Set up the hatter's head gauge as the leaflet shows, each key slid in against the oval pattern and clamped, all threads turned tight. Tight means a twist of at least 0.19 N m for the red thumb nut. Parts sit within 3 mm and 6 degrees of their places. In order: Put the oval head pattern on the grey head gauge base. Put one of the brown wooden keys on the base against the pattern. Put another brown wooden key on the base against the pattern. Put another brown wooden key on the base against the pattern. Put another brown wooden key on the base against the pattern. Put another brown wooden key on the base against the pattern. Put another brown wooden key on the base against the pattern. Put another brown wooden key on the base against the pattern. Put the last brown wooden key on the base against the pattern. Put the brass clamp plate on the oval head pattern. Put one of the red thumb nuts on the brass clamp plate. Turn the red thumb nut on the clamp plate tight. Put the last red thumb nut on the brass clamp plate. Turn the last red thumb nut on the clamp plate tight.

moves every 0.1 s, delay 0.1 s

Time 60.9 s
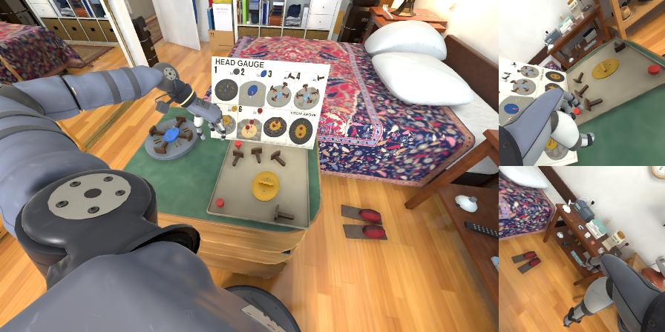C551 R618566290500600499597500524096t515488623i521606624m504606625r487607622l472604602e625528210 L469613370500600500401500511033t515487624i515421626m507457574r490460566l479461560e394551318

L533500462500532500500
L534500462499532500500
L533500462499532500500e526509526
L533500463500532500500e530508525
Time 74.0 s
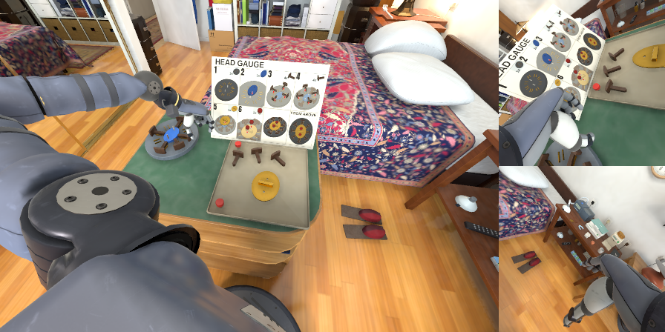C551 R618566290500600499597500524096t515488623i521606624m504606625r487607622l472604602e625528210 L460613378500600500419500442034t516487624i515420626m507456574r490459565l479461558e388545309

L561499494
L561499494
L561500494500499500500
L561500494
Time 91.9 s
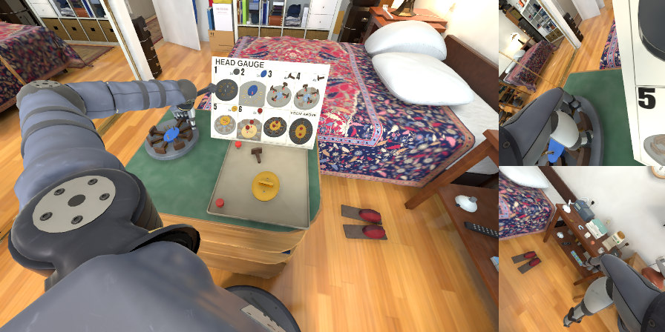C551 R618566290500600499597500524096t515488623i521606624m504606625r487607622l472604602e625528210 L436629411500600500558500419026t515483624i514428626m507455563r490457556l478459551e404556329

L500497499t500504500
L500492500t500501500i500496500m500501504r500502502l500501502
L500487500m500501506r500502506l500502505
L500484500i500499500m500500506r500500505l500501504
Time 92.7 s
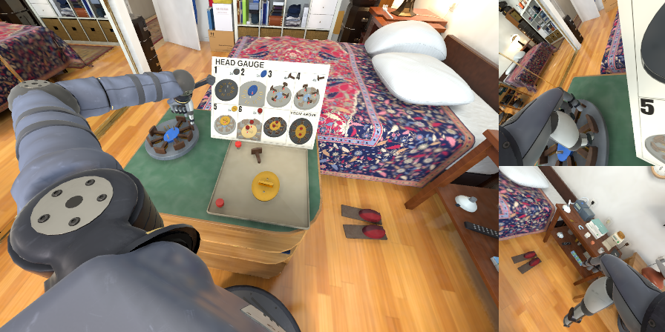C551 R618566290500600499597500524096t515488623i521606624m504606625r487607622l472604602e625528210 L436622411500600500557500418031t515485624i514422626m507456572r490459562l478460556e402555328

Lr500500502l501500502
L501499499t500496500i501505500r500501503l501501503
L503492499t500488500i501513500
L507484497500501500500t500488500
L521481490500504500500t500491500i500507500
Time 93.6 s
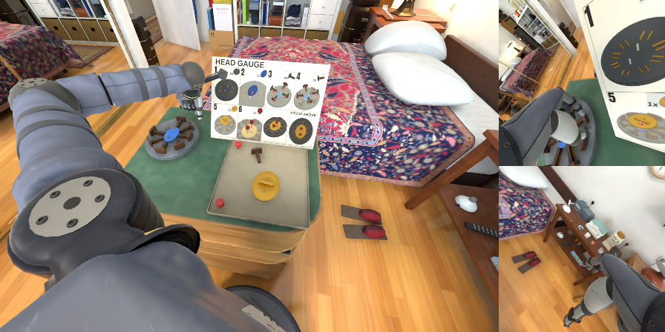C551 R618566290500600499597500524096t515488623i521606624m504606625r487607622l472604602e625528210 L451613404500600500550500413011t515472624i516436626m507456574r490460566l479461560e403554329

Re500500500 L557500472500510500500e521497517
L557500472499510500500
L557499473499510500500
L556502472500510500500
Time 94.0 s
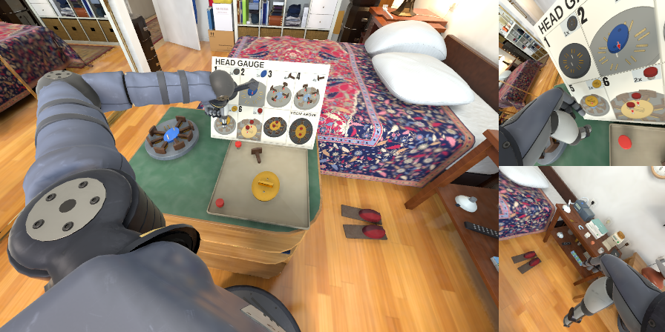C551 R618566290500600499597500524096t515488623i521606624m504606625r487607622l472604602e625528210 L476613392500600500537500407011t515471624i515435626m507456574r490460566l479461560e412554336

L555505473500509500500
L547514478500508500500e535502517
L536523483499506500500
L521523490499504499500
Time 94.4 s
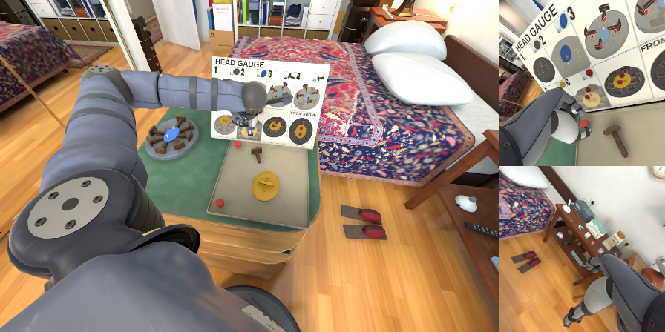C551 R618566290500600499597500524096t515488623i521606624m504606625r487607622l472604602e624528210 L499616381499600501523501403011t515471624i515435626m507456574r490460566l479461560e426555344

L507519496
L500512499
L499506499
L500502500
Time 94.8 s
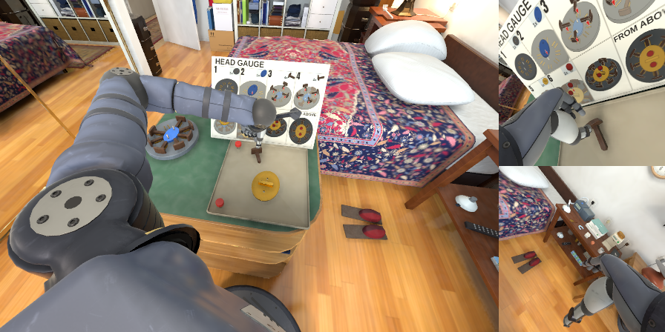C551 R618566290500600499597500524096t515488623i521606624m504606625r487607622l472604602e625528210 L505624379500600500520500402011t515471624i515435626m507456574r490460566l479461560e432557346

hold
hold
hold
hold
L500506500
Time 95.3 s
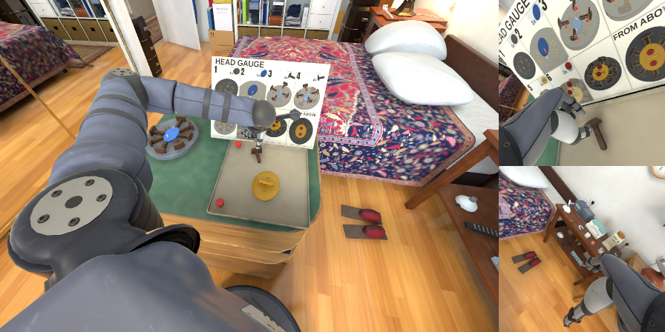C551 R618566290500600499597500524096t515488623i521606624m504606625r487607622l472604602e625528210 L505625379500600500520500402011t515471624i515435626m507456574r490460566l479461560e431557346

L500513500
L500515500500501500500
L500513500
L500508500
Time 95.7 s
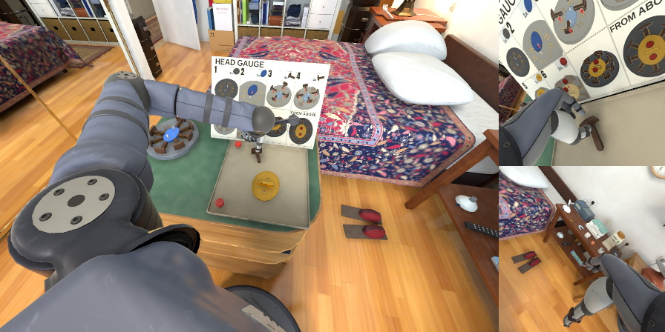C551 R618566290500600499597500524096t515488623i521606624m504606625r487607622l472604602e624528210 L505630379500600500519500402011t515471624i515435626m507456574r490460566l479461560e432559346

L500504500
hold
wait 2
Lt500495500i500507500
L501500499501499500500
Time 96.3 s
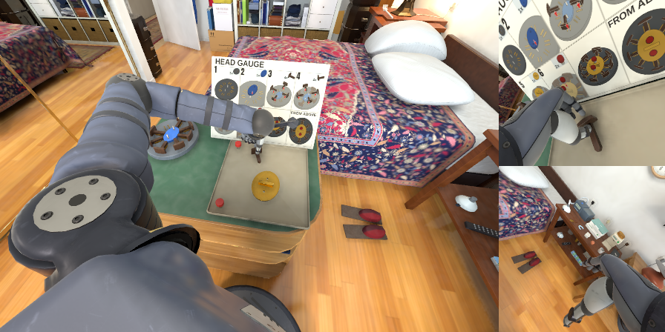C551 R618566290500600499597500524096t515488623i521606624m504606625r487607622l472604602e624528210 L505632379500600500519500402011t515471624i515435626m507456574r490460566l479461560e432560346

Li501507500
L500500500t500496500i501507499
Lt500496500i501507499
Lt500499500i500503500
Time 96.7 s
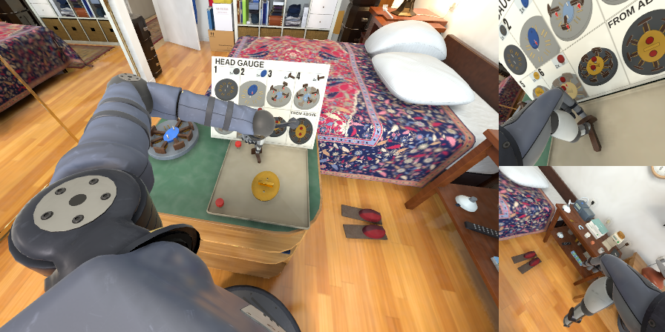C551 R618566290500600499597500524096t515488623i521606624m504606625r487607622l472604602e624528210 L505632379500600501520500402002t515466624i516443626m507456574r490460566l479461560e433560346

Lt500495498i501506498r500500499l500500499
Lt501491497i502510496m500500497r500500497l500500498
Lt501488496i502512495l501500497
Li502510496m500500497r500500497
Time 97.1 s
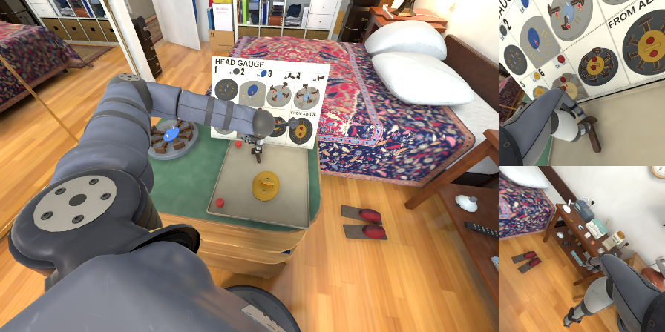C551 R618566290500600499597500524096t515488623i521606624m504606625r487607622l472604602e624528210 L505632379500600501520500402000t515466624i516446626m507456573r490460565l479461559e433560346

L500499500t501487496i502511496m500500497r500500497l501499497
L500497500m500500497r500500497
L500490500m500500497r500500497l500500498
L499482500500501500500m500500497r500500497l500500498
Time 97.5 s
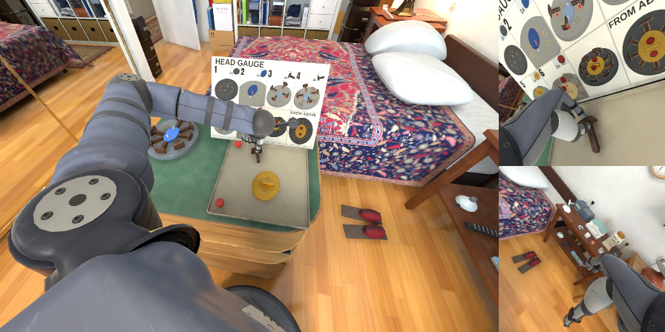C551 R618566290500600499597500524096t515488623i521606624m504606625r487607622l472604602e624528210 L505631379500600501520500402000t515465624i517445626m507456569r490460561l479461555e433560346

L495469501e492485498
L488460504499499500500m500500497r500499498l500499498e485483495
L470466512499496500500
L452479519500494501500
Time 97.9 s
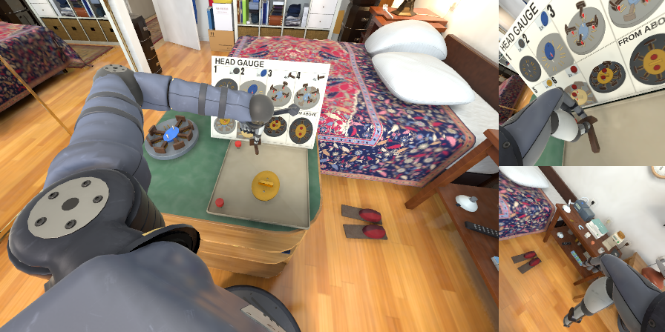C551 R618566290500600499597500524096t515488623i521606624m504606625r487607622l472604602e624528210 L503619380500600500520500402000t515465624i517445626m507456566r491460558l479460553e428555345

L443490523500493500500m500499498r499499499l500499499
L442497524500493500500
L442500524500493500500
L442499523500493500500t502488497r500499499l500499499
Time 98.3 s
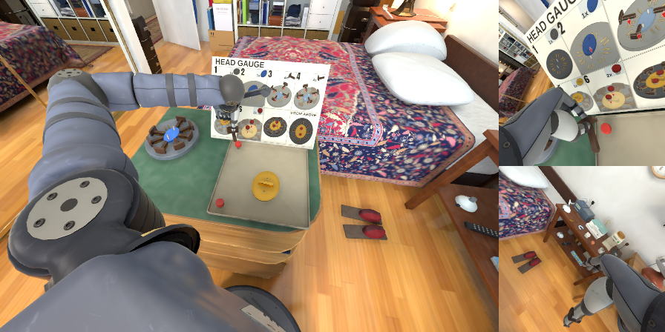C551 R618566290500600499597500524096t515488623i521606624m504606625r487607622l472604602e625528210 L480613389500600500530500404000t515465624i517445626m507455563r490459557l478459552e412554336

L441499523500493500500
L442500524501493500500
L442500524501493500500
L442500523500493501500
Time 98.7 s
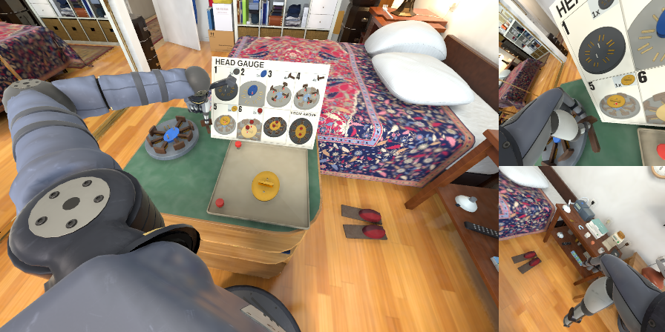C551 R618566290500600499597500524096t515488623i521606624m504606625r487607622l472604602e625528210 L454613399500600500539500408000t515465624i517445626m507455563r490458556l478458551e400554326

L441500523500492501500
L442500524501492500500
L442501524501493500500
L443504523500493500500
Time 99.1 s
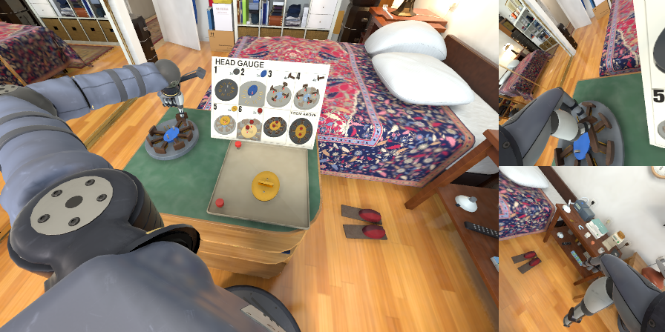C551 R618566290500600499597500524096t515488623i521606624m504606625r487607622l472604602e625528210 L428613409500600500550500413000t515465625i517445626m507455563r490458556l478458551e395553320

L452513519500494500500
L464521515501496501500
L479523509501498501500
L492519503
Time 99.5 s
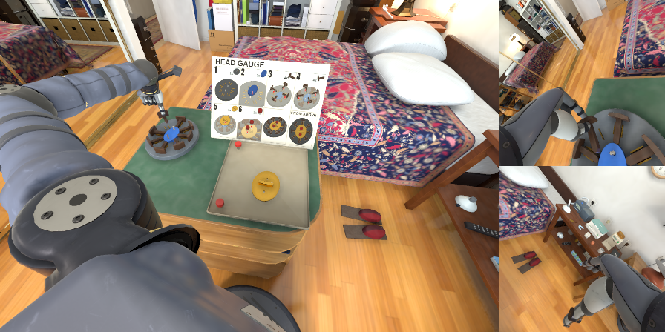C551 R618566290500600499597500524096t515488623i521606624m504606625r487607622l472604602e625528210 L407619417500600500557500418000t515465625i517445626m507455563r490458556l478458551e396554321

L500512500
L501506500
hold
L501500500500499500500
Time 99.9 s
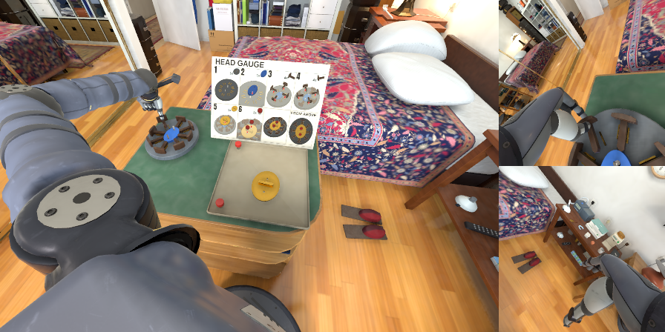C551 R618566290500600499597500524096t515488623i521606624m504606625r487607622l472604602e625528210 L404624418500600500557500418000t515465625i517445626m507455563r490458556l478458551e397554322

hold
Lt503489496r500499500
hold
hold
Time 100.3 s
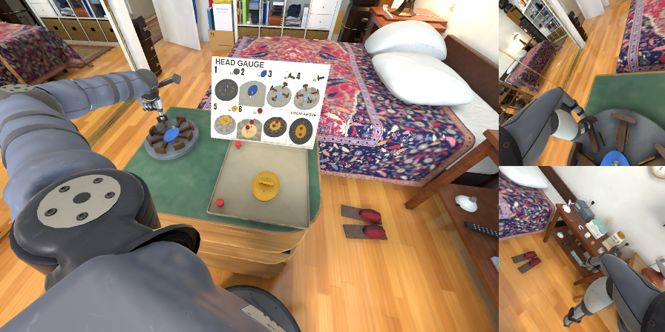C551 R618566290500600499597500524096t515488623i521606624m504606625r487607622l472604602e625528210 L404625418500600500558500419000t516465625i517445626m507455563r490458556l478458551e398554323

L500500500500499500500
L500501500500498500500
L500502500500498500500
L500502500500498500500
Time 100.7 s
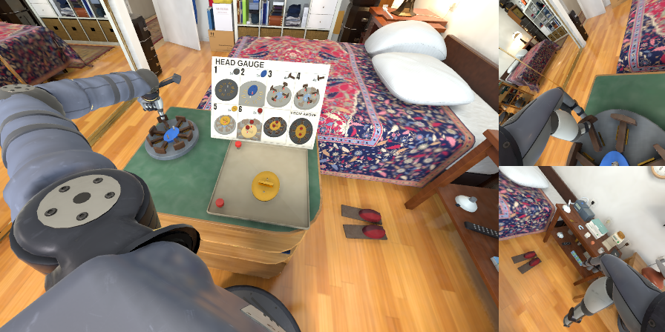C551 R618566290500600499597500524096t515488623i521606624m504606625r487607622l472604602e625528210 L405625418500600500559500419000t517465624i517445626m507455563r490457556l478458551e398554323

L500501500500497500500
L500502499
L501504499500499500500
L501506499500499500500
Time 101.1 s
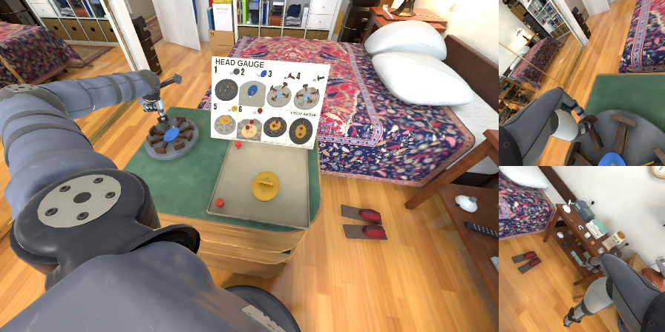C551 R618566290500600499597500524096t515488623i521606624m504606625r487607622l472604602e625528210 L405626418500600500562500421000t517465624i517445626m507455563r490457556l478458551e398555324

L502505497
L503503495
L504502495
L503502496
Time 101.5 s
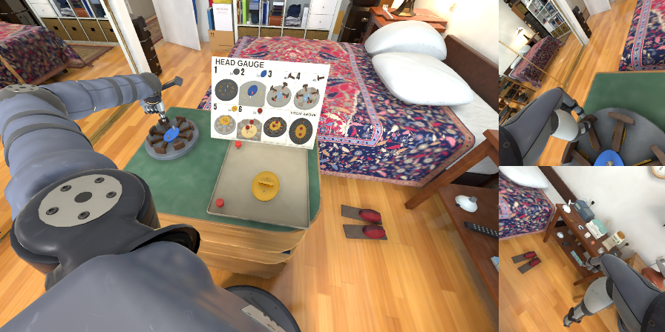C551 R618566290500600499597500524096t515488623i521606624m504606625r487607622l472604602e625528210 L405627417500600500563500422000t517464624i517444626m507455563r490457556l478458551e398555324

hold
Lt500491497
hold
hold
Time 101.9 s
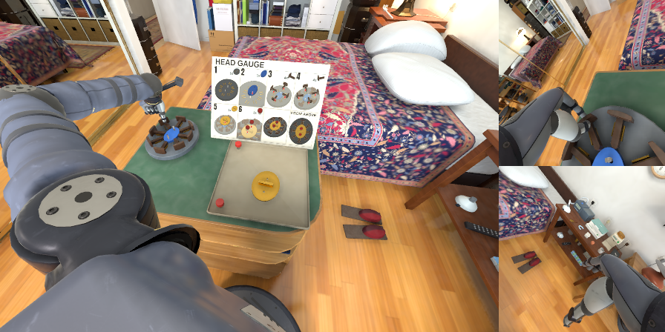C551 R618566290500600499597500524096t515488623i521606624m504606625r487607622l472604602e625528210 L406627417500600500563500422000t517463624i517443626m507455563r490457556l478458551e398555323

L501498499
L501494499
L499492501
L497493504
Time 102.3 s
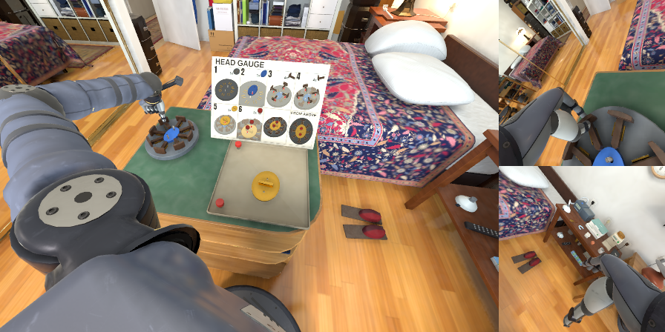C551 R618566290500600499597500524096t515488623i521606624m504606625r487607622l472604602e625528210 L406626416500600500563500422000t517464624i517444626m507455563r490457556l478458551e398554323

L497497504
L498499504
hold
hold
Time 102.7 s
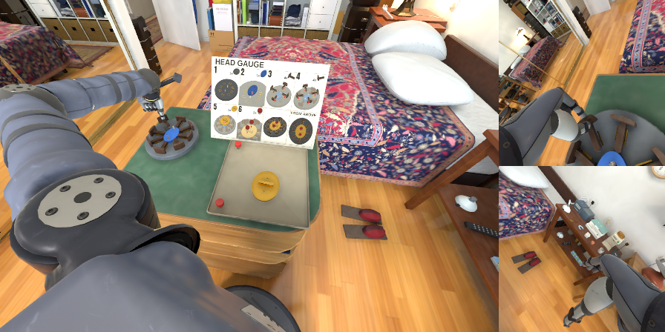C551 R618566290500600499597500524096t515488623i521606624m504606625r487607622l472604602e625528210 L405624418500600500563500422000t516464624i517445626m507455563r490457556l478458551e398554323

hold
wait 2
L499501500500501500500
L499501500500502500500
L500501499500502500500
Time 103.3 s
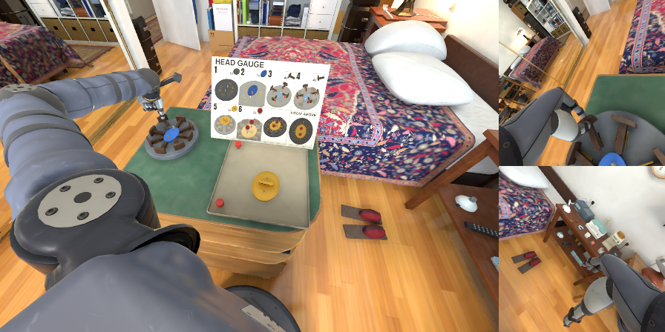C551 R618566290500600499597500524096t515488623i521606624m504606625r487607622l472604602e625528210 L405624418500600500562500422000t516464624i517445626m507455563r490457556l478458551e398555323

L500501499500502500500
L500501499500502500500
L499501500500502500500
L500501500500503500500
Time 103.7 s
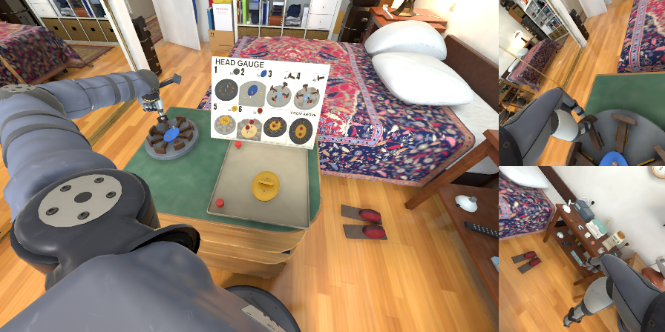C551 R618566290500600499597500524096t515488623i521606624m504606625r487607622l472604602e625528210 L405625418500600500560500420000t516464624i517445626m507455563r490457556l478458551e398554323

L500501500500503500500
L500501499500502500500
L500501499500502500500
L500504499t500490497i502514495
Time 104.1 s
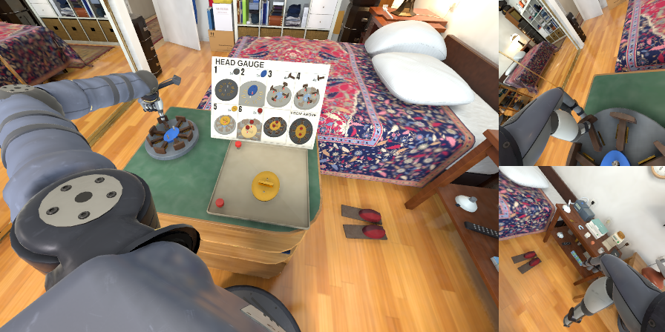C551 R618566290500600499597500524096t515488623i521606624m504606625r487607622l472604602e625528210 L404626418500600500556500417000t516464624i517445626m507455563r490457556l478458551e397554323

L500506499500501500500
L502505497
L504502495
L503500495
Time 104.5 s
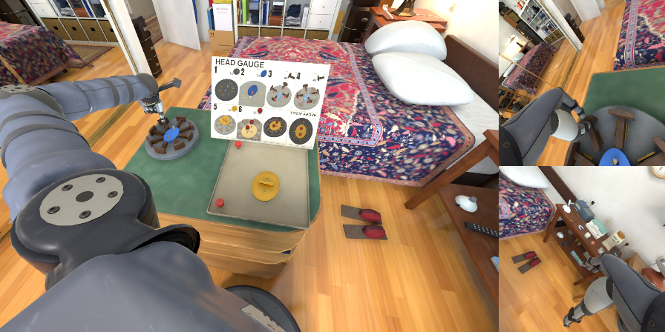C551 R618566290500600499597500524096t515488623i521606624m504606625r487607622l472604602e625528210 L405628417500600500555500416000t516465624i517445626m507455563r490457556l478458551e397554322

L502500497
hold
hold
L501500499t500492498i500510497
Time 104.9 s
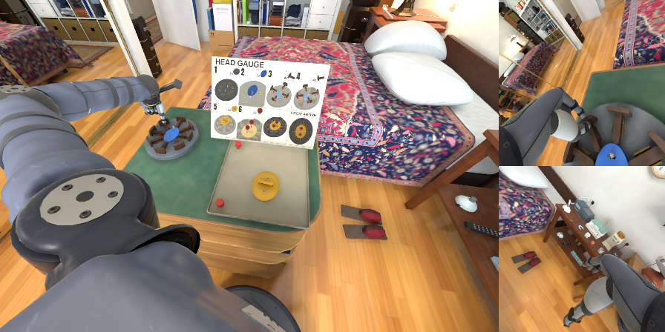C551 R618566290500600499597500524096t515488623i521606624m504606625r487607622l472604602e625528210 L406628416500600500555500417000t516465624i517445626m507455563r490457556l478458551e397554322

L501500499500499500500t500497499i500503499
Lt500501500i501500500
L500500499500501500500t500503500i501499500
L500499499t500504500i500498499
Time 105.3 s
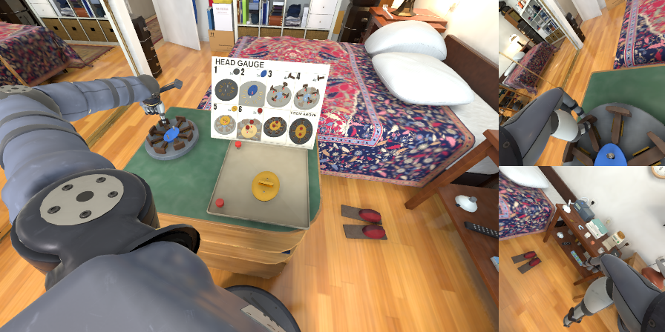C551 R618566290500600499597500524096t515488623i521606624m504606625r487607622l472604602e625528210 L406628416500600500556500417001t516465624i517443626m507455563r490457556l478458551e397554322

L500497500t500505500i499497499
L500491500t500507500i499491499m500501505r500501502l500502504
L501484499t500504500m500501504r500502506l500501503
L507474494500502500500t499501500i499495500m500501507r500501504l501502506
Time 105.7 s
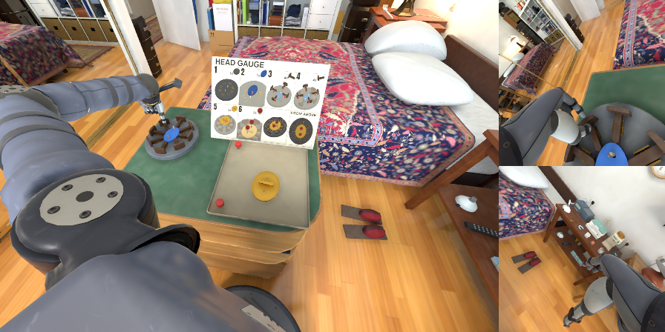C551 R618566290500600499597500524096t515488623i521606624m504606625r487607622l472604602e625528210 L406626416500600500555500416009t516471624i516439625m507455564r490457557l478459552e396554321

L513468491500503500500l501500503
L510478493500502500500i499501500m499499504r500500502l500500503
L504492497m499500502l500500502
Lm500500502r500500502
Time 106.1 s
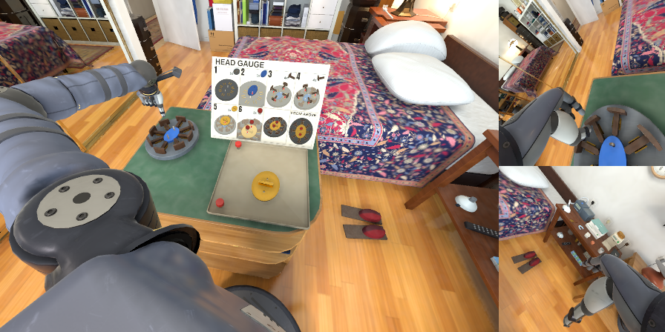C551 R618566290500600499597500524096t515488623i521606624m504606625r487607622l472604602e625528210 L410615413500600500553501415012t515472624i515434626m507456571r490459561l478460557e393553318

Lm500500502r500500502
Ll500500501
Lt500504501i500494501m500500505
Lt500516502i500483502m499495523r500501501
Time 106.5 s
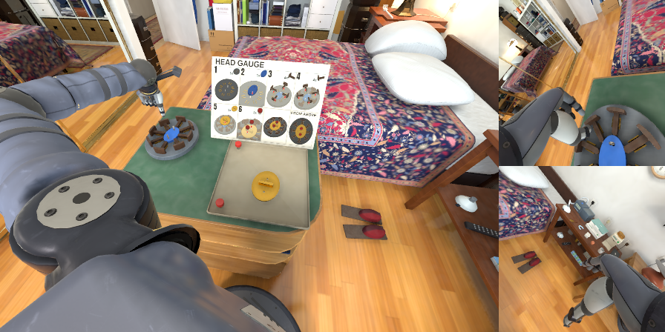C551 R618566290500600499597500524096t515488623i521606624m504606625r487607622l472604602e625528210 L410615413500600500552500415012t515472624i515435625m506456573r490459564l478460558e393552317

Lt500530501i505469501m498472545r500501501
Lt500533498i505469498m498452545r500501501
Lt500525496i507478496m500449526r500500501l501501501
Lt500513497i505490497m502463507
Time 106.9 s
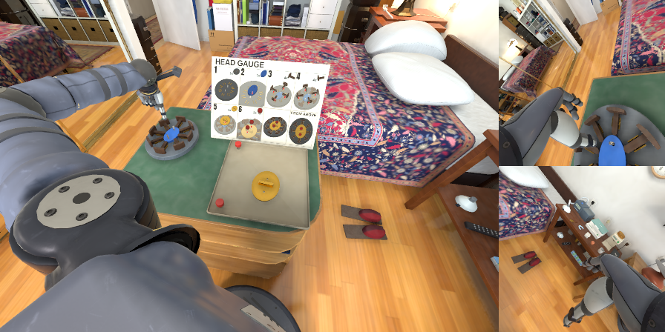C551 R618566290500600499597500524096t515488623i521606624m504606625r487607622l472604602e625528210 L410615413500600500552500415066t515499626i519404627m504432618r490460565l478460559e393552317

Lm502481500
hold
hold
hold
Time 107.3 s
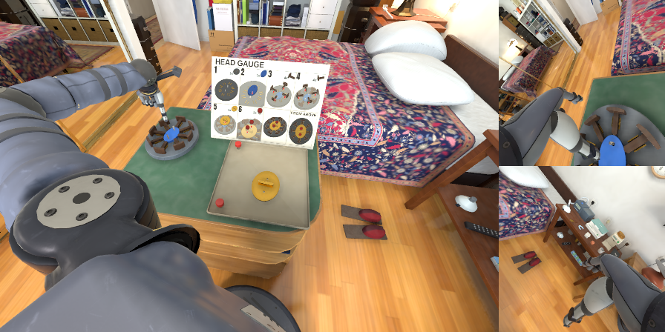C551 R618566290500600499597500524096t515488623i521606624m504606625r487607622l472604602e625528210 L410615413500600500552500415096t515512623i523398626m506395625r490460566l479461560e393552318

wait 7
L505497496500502500500t500486502i501506500m500509500
L512494491500503500500t500483502i501510500m500512500
L523494483500505500500t500485501i500510500m500512500
L534496475500508500500t500489500i500509499m500512500
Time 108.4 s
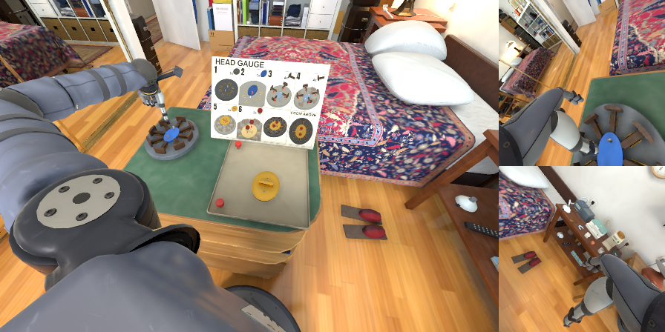C551 R618566290500600499597500524096t515488623i521606624m504606625r487607622l472604602e625528210 L412614411500600500550500414083t515501625i524404626m506402625r490460566l479461560e393552316

L542498469500510500500t500489500i500511500m500512500
L546499466500510500500t500487500i500511500m500512500e494502493
L548500465500511500500t500489500i500512500m500512500
L549500465499512499500t500491500i500512500m500512500
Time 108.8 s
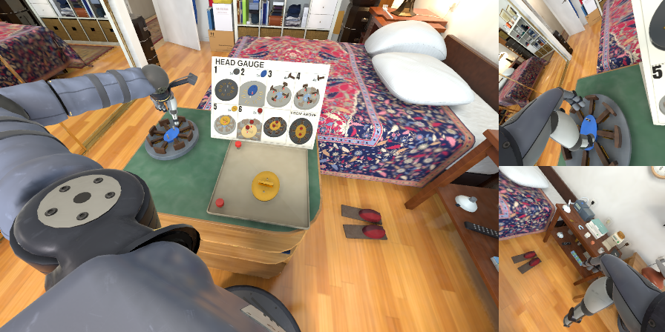C551 R618566290500600499597500524096t515488623i521606624m504606625r487607622l472604602e625528210 L430613399499600501538501408055t515486625i524417626m506417625r490460566l479461560e390551312

L549501465499512499500t500491500i500512500m500512500
L549500465499511500500t500497500i500505500m500505500
L549500464499511500500t501496499i500503499m500502499r500500499l500500499
L549500465499511500500t500498500i500504500m500503500r500500501
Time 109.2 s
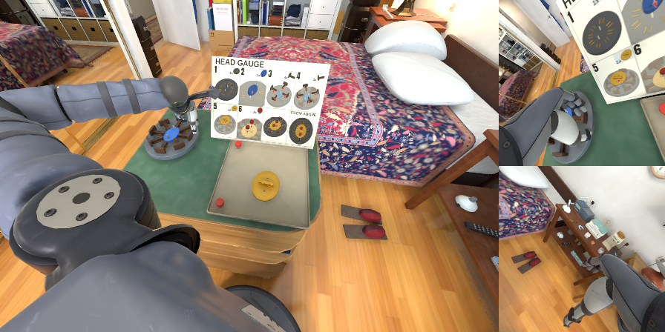C551 R618566290500600499597500524096t515488623i521606624m504606625r487607622l472604602e625528210 L451613384500600501522501402031t515476625i524431626m506430625r490460566l479461560e391551314

L548500465499511500500t500498500i500502500m500501500r499500500
L548500465500511500500t500495499i499503500m500503500r500500499l500500499
L548501465500512500500t500499500i500501500m501500500r499500500l500500501
L549501465499512500500t500496499i500503499m500502499r500500499l501500500
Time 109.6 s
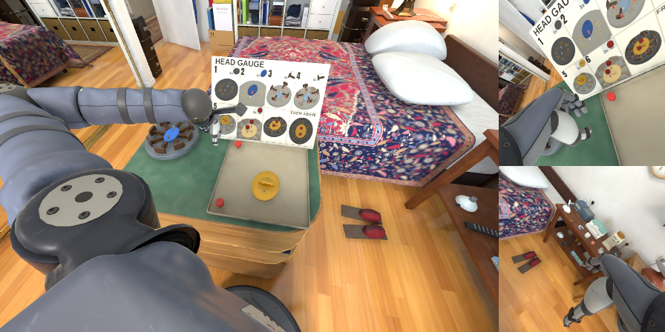C551 R618566290500600499597500524096t515488623i521606624m504606625r487607622l472604602e624528210 L473613368500600501505501400026t515473624i524433625m506432625r490460566l479461559e397553322

L549500465499511500500t500500501i500501500m500502500r500500501l500500501e533506531
L548500465500511499500t500498500i500501500m500501500e540503531
L548502465500511499500t500494499i500503500m500503500r500500498l500499498e544505530
L546507466500511500500t500501500i500499500m500501500r500500501l501500500
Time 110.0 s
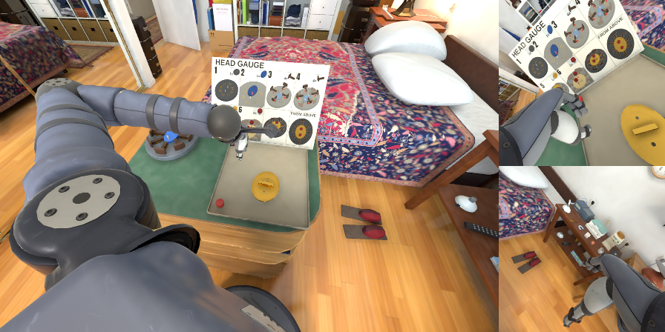C551 R618567290500600499597500524096t515488623i521606624m504606625r487607622l472604602e625528210 L495613353500600501488501401022t515471624i523435625m506434625r490460566l478461560e411556335

L538516472499509500500t500502500i500499500r500500501
L527523480499506500500m500499501r500500501l500500501
L514523490500503500500
L505518496
